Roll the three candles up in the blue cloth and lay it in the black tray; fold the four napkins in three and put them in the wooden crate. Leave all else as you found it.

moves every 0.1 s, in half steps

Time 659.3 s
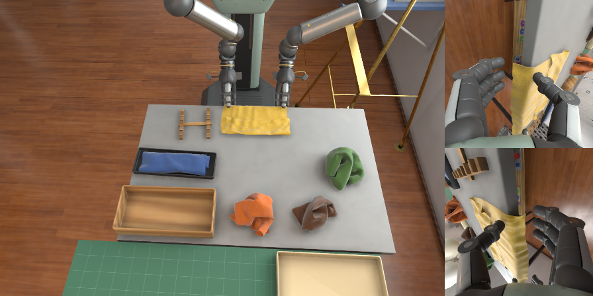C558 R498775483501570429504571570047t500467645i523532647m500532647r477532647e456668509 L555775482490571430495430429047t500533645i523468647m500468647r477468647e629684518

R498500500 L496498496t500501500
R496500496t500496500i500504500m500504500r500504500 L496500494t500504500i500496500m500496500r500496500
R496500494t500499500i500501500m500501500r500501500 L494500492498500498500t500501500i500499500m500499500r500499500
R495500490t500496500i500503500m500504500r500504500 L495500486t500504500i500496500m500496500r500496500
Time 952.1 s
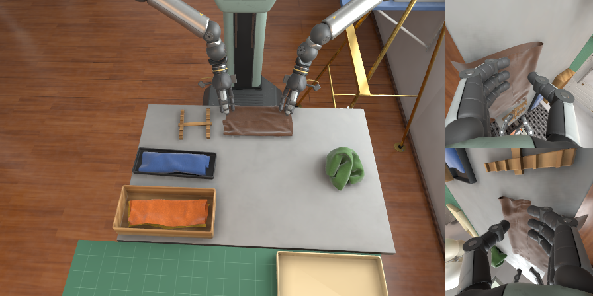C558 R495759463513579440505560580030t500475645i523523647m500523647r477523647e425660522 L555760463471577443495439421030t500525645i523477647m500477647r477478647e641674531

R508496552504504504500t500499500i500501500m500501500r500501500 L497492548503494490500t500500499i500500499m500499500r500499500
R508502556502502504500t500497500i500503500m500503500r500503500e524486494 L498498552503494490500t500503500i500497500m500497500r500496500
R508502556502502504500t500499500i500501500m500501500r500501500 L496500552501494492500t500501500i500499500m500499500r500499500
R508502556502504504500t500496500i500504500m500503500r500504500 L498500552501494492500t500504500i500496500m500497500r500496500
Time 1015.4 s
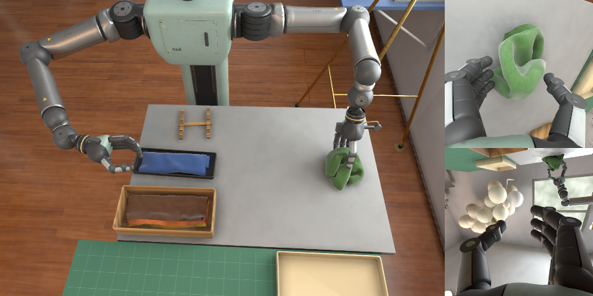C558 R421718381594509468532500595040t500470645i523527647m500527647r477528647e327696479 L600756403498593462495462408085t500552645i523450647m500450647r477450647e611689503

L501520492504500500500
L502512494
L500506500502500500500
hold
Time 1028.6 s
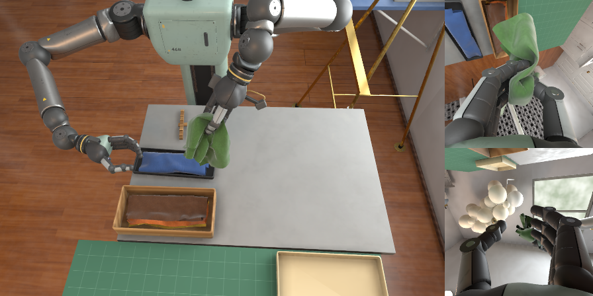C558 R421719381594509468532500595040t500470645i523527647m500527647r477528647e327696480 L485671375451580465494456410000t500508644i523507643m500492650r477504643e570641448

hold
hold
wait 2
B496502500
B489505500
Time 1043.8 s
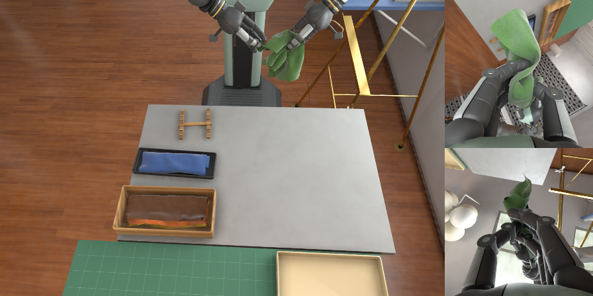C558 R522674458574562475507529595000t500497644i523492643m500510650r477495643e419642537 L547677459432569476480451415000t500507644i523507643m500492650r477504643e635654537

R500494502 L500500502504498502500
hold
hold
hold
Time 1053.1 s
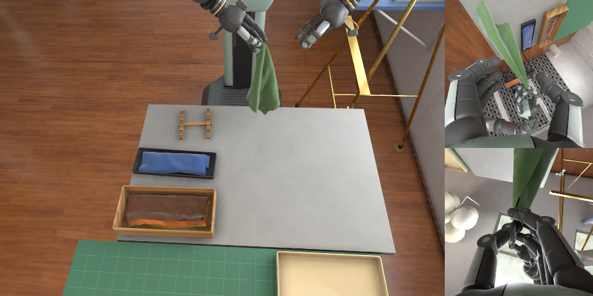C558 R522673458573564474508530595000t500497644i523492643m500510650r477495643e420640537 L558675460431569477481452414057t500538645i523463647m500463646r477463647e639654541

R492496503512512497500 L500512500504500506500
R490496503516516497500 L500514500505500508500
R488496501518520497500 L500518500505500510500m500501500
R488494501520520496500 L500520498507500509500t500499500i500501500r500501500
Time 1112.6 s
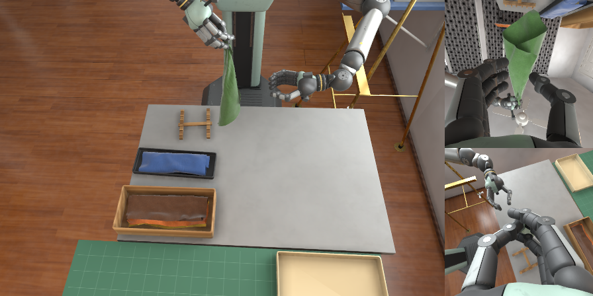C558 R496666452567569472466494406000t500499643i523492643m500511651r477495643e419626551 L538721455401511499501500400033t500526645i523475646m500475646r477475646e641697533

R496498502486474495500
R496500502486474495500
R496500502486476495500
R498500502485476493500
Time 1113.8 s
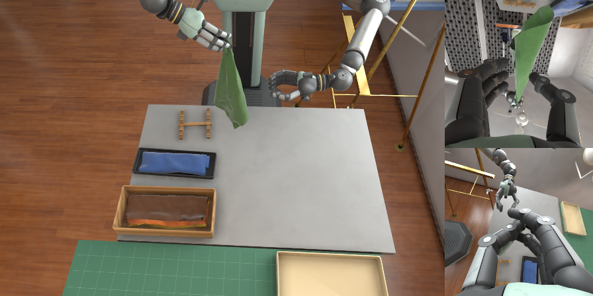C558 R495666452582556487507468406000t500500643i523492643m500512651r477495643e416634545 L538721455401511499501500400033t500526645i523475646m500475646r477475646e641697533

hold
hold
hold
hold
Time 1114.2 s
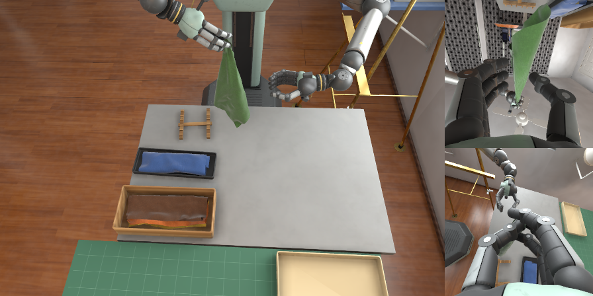C558 R495666452582555487507468406000t500500643i523492643m500512651r477495643e416634545 L538721456401511499501500400033t500526645i523475646m500475646r477475646e641697533

hold
hold
hold
hold
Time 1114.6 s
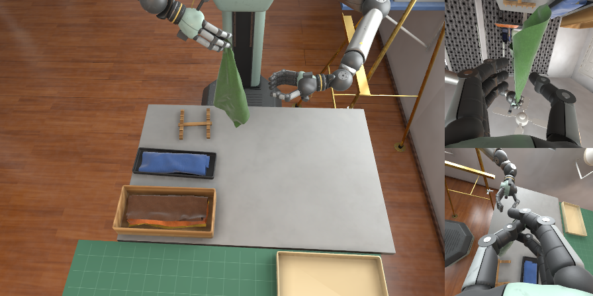C558 R495666452582555487507468406000t500500643i523492643m500512651r477495643e416634545 L538721455401511499501500400033t500526645i523475646m500475646r477475646e641697533

hold
hold
hold
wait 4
L496500506
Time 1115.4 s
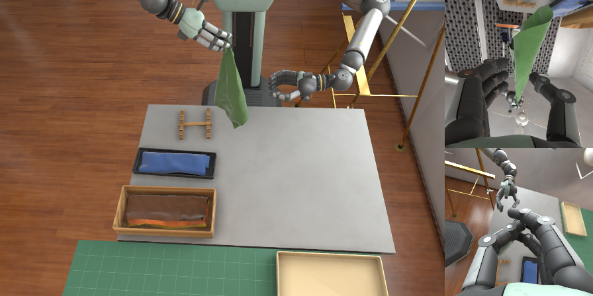C558 R495666452582555487507468406000t500500643i523492643m500512651r477495643e416634545 L538721456401511499501500400033t500526645i523475646m500475646r477475646e641697533

L493502511500502502500t500501500i500499500m500499500r500499500
L487506515500504504500
L483508519500504504500i500499500
L480510524498504504500
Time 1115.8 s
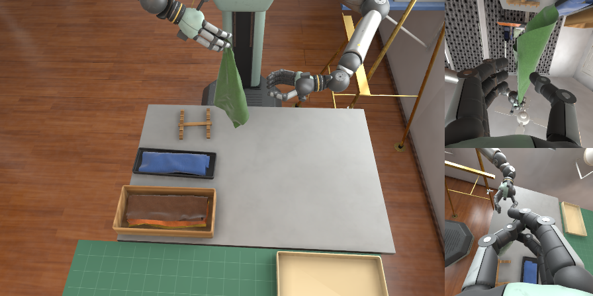C558 R495666452582555487507468406000t500500643i523492643m500512651r477495643e416634545 L536723458400509502498501400035t500527645i523474646m500474646r477474646e640699533

L478510526498504504500t500501500i500499500m500499500r500499500
L478512526500506506500
L478512526500506506500t500502500i500499500m500499500r500499500
L478512524500504504500i500499500m500499500
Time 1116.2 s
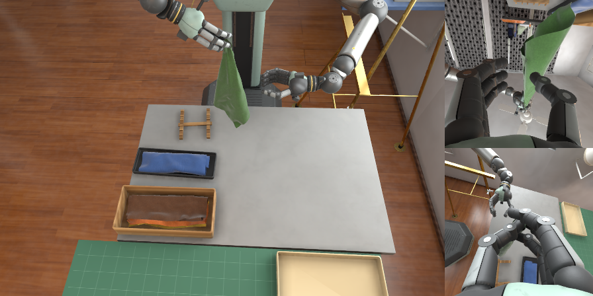C558 R495666452582555487507468406000t500500643i523492643m500512651r477495643e416634545 L531725463400505505495500400037t500528645i523474647m500474646r477474646e640702533

L478510524500504504500i500499500m500499500r500499500
L478510526498506506500i500499500m500499500
L478510524498506506500
L476510520
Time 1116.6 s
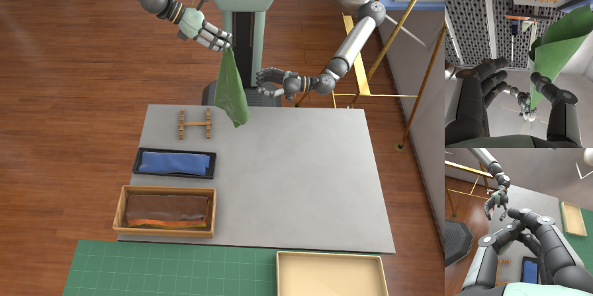C558 R495666452582555487507468406000t500500643i523492643m500512651r477495643e416634545 L527728468400501509491500400039t500529645i523473647m500473646r477473646e639705532

L471508516500502502500
L469506515e487504487
L469504513
L469502509
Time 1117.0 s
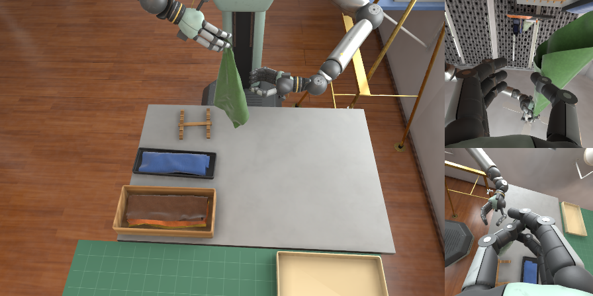C558 R495667452582555487507468406000t500500643i523492643m500512651r477495643e416635545 L520730471400500510490500400039t500529645i523473647m500473646r477473646e637706531

L466502507
L466502507
L467502509
L467502509
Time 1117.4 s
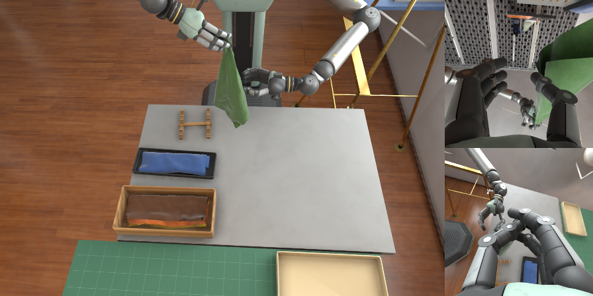C558 R495666452582555487507468406000t500500643i523492643m500512651r477495643e416635545 L513730472400500510490500400039t500529645i523473647m500473646r477473646e634708528

L468504505
L474502496
L479500490
L486498479
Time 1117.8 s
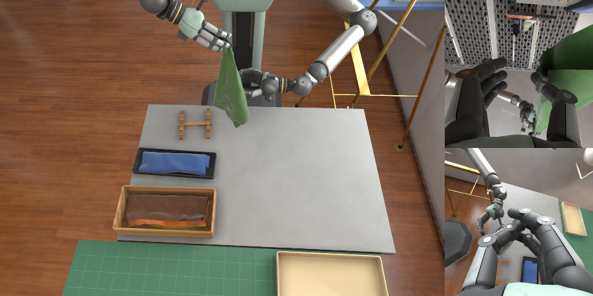C558 R495666452582555487507468406000t500500643i523492643m500512651r477495643e416635545 L507731471400500510490500400039t500529645i523473647m500473646r477473646e630709525

L492498473
L496498472
L496498476
L497498482
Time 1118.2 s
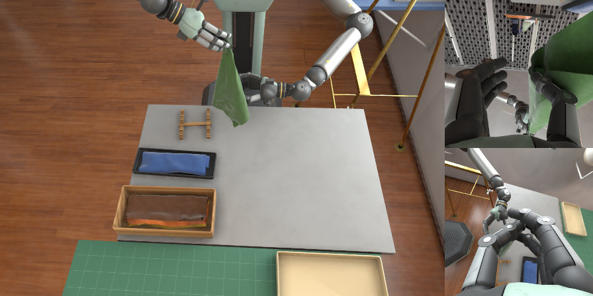C558 R495666452582555487507468406000t500500643i523492643m500512651r477495643e416635545 L506731465400500510490500400039t500529645i523473647m500473646r477473646e626710522

L497498488
L500498494
hold
L500498502
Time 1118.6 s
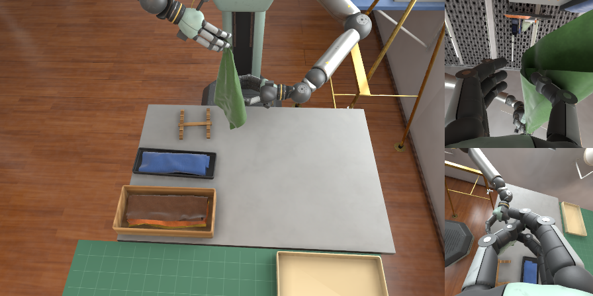C558 R495666452582555487507468406000t500500643i523492643m500512651r477495643e416635545 L506731463400500510490500400039t500529645i523473647m500473646r477473646e624710521

hold
hold
hold
hold
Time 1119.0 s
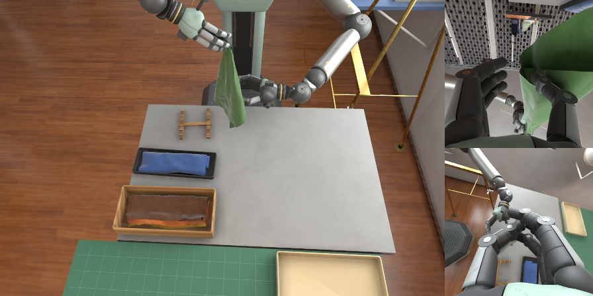C558 R495666452582555487507468406000t500500643i523492643m500512651r477495643e416635545 L506731463400500510490500400039t500529645i523473647m500473646r477473646e624710521

L502500502
hold
L500498502
hold
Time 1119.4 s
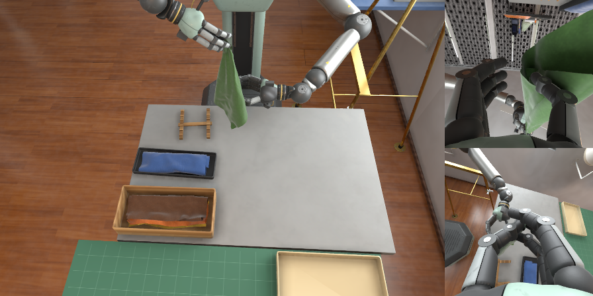C558 R495666452582555487507468406000t500500643i523492643m500512651r477495643e416635545 L506731463400500510490500400039t500529645i523473647m500473646r477473646e625710521

hold
hold
L496498502
L492500503
L488500501
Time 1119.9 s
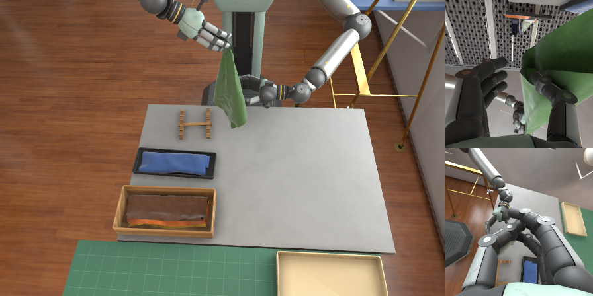C558 R495666452582555487507468406000t500500643i523492643m500512651r477495643e416635545 L505731463400500510490500400039t500529645i523473647m500473646r477473646e624710521

L486500501
L484500503
L484498503
L488492503
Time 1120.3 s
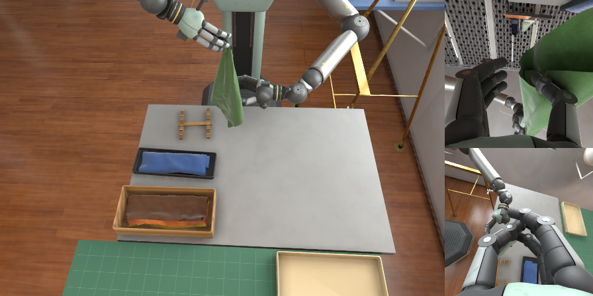C558 R495666452582555487507468406000t500500643i523492643m500512651r477495643e416635545 L502732463400500510490500400039t500529645i523473647m500473646r477473646e622710520

L492488503
L494484504
L496480504
L500480504
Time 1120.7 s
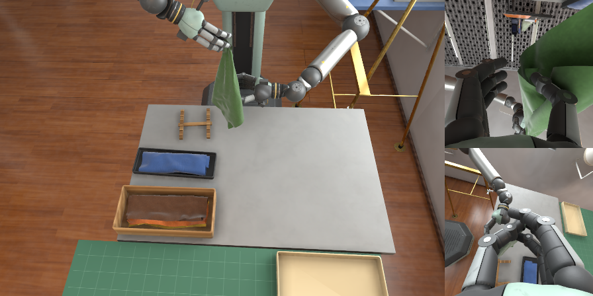C558 R495666452582555487507468406000t500500643i523492643m500512651r477495643e416635545 L501729463400500510490500400039t500529645i523473647m500473646r477473646e622709519

L500482504
L498486504
L498488502
hold
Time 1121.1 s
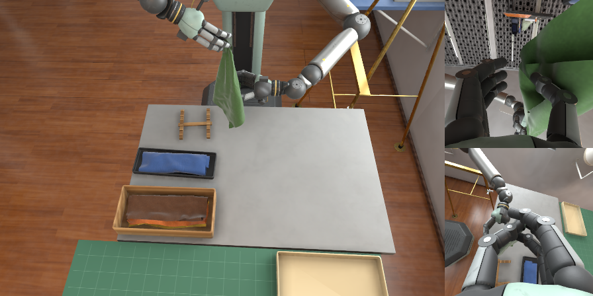C558 R495666452582555487507468406000t500500643i523492643m500512651r477495643e416635545 L500726464400500510490500400039t500529645i523473647m500473646r477473646e623708519

hold
hold
hold
hold
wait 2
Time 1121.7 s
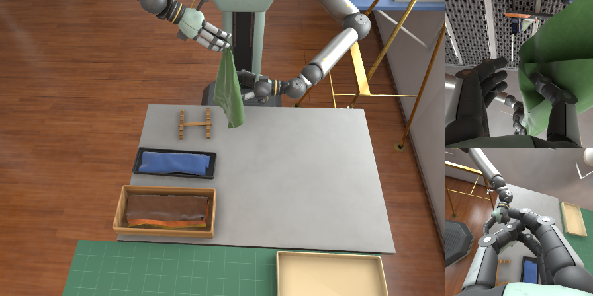C558 R495666452582555487507468406000t500500643i523492643m500512651r477495643e416635545 L500726463400500510490500400039t500529645i523473647m500473646r477473646e623708519

L500498504500502502500
L502498506500504506500
L503498508501504510500
L501500508503504512500t500499500
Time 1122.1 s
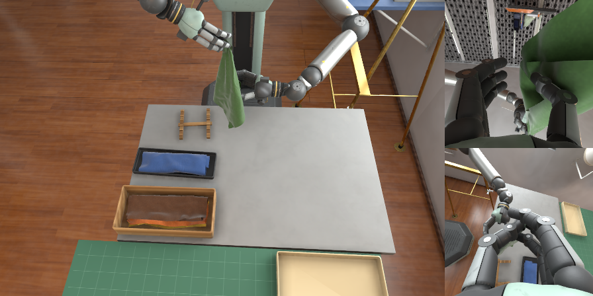C558 R495666452582555487507468406000t500500643i523492643m500512651r477495643e416635545 L501725464401495512488500401039t500529645i523473647m500473646r477473646e622710520

L501498510503506516500i500501500m500501500r500501500
L501498510503506518500
L503500510503504518500t500496499i500502500
L503498512501504518500t500498500m500501500r500501500
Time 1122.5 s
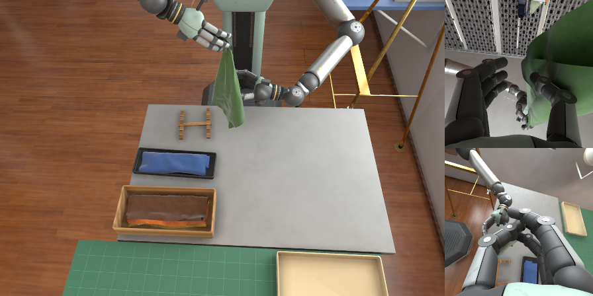C558 R495666452582555487507468406000t500500643i523492643m500512651r477495643e416635545 L501725466403484515484501401037t500528645i523473647m500473646r477473646e620717521

L503498514501506518500t500497499m500501500
L505498514503506516500t500499500i500501500m500501500r500501500
L505498516503506516500t500498500
L507496515503506518500t500495499i500503500m500502500r500502500
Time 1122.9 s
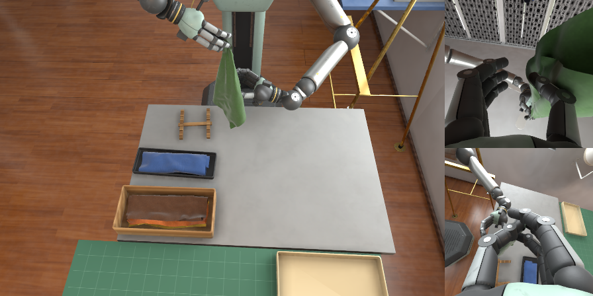C558 R495666452582555487507468406000t500500643i523492643m500512651r477495643e416635545 L503725469407470519480501402033t500525645i523475646m500474646r477474646e618724522

L505498516503506516500t500500501i500500501m500500501r500499500
L505498516501504514500t500501500i500501500m500501500r500501500
L505498512501504512500m500501500
L503500510501502508500
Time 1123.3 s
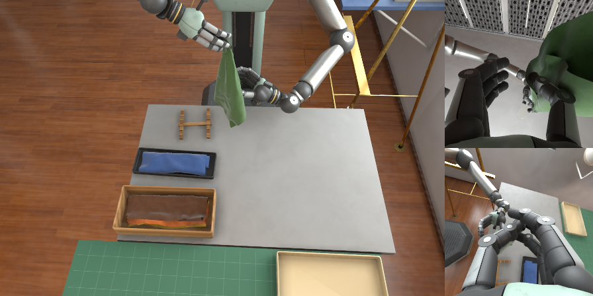C558 R495666452582555487507468406000t500500643i523492643m500512651r477495643e416635545 L504725471411461522476500403032t500525645i523476647m500475647r477475646e615729524

L500498506500502504500
L500498504
hold
hold
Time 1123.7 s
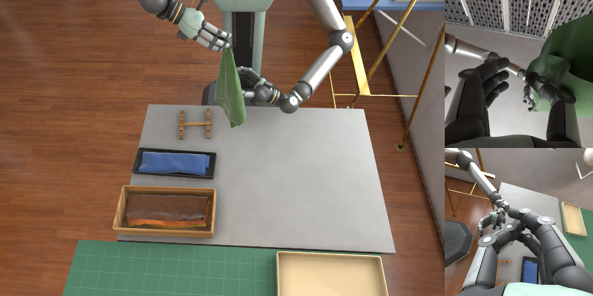C558 R495666452582555487507468406000t500500643i523492643m500512651r477495643e416635545 L504724471411460522476500403032t500526645i523476647m500476647r477476646e615730525

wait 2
L502498502
L504496502
L506496502
L508494501
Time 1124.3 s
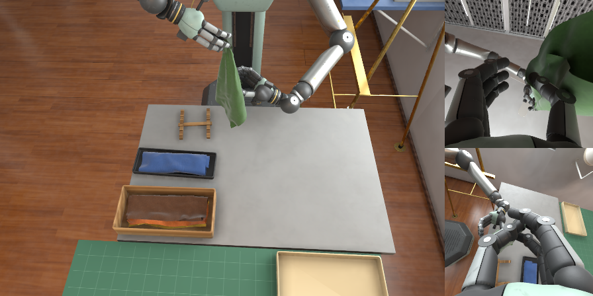C558 R495666452582555487507468406000t500500643i523492643m500512651r477495643e416635545 L505724471411460522476500403032t500526645i523476647m500476647r477476646e615730525

L510494501500500502500
L512494501
L512494499
L512492499500498500500
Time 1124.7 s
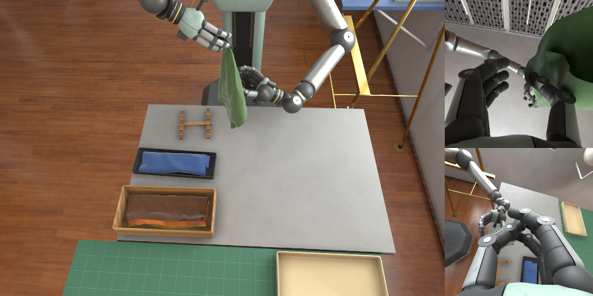C558 R495666452582555487507468406000t500500643i523492643m500512651r477495643e416635545 L508723471411459522476500403032t500526645i523476647m500476647r477476646e616730525

L510494499
L510496501
L508496501
L504496502
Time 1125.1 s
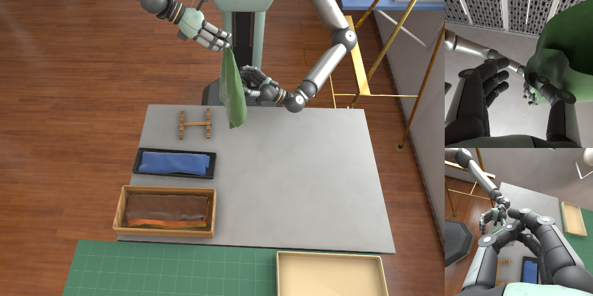C558 R495666452582555487507468406000t500500643i523492643m500512651r477495643e416635545 L510723470411459521477500403032t500526645i523476647m500476647r477476646e618730526

hold
hold
L500498502
hold
hold
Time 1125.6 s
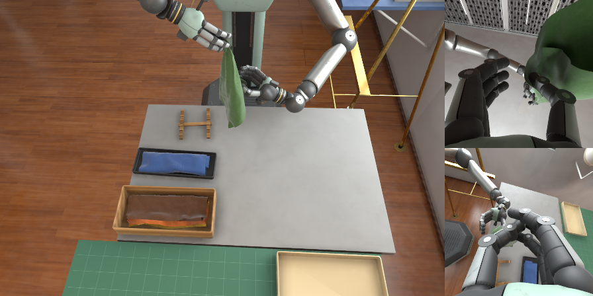C558 R495666452582555487507468406000t500500643i523492643m500512651r477495643e416635545 L510722470411459521477500403032t500526645i523476647m500476647r477476646e618730526

hold
hold
hold
hold
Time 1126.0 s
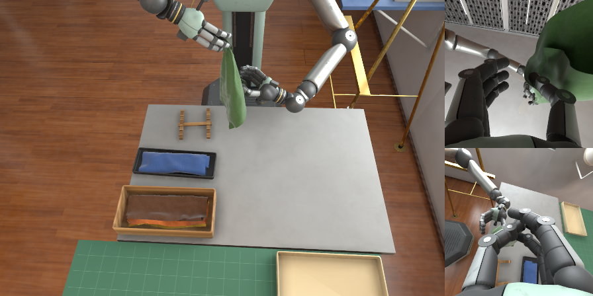C558 R495666452582555487507468406000t500500643i523492643m500512651r477495643e416635545 L510722470411459521477500403032t500526645i523476647m500476647r477476646e618730526

hold
hold
hold
L502498502m500501500
L504498500r500501500
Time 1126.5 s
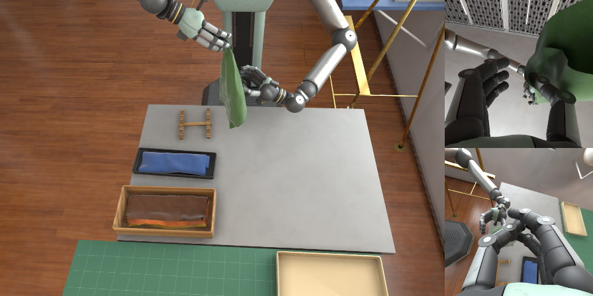C558 R495666452582555487507468406000t500500643i523492643m500512651r477495643e416635545 L510722470411459521477500403032t500526645i523476647m500476647r477476646e618730526

L506498498
L508496497t500499500
L508496495
L510498495
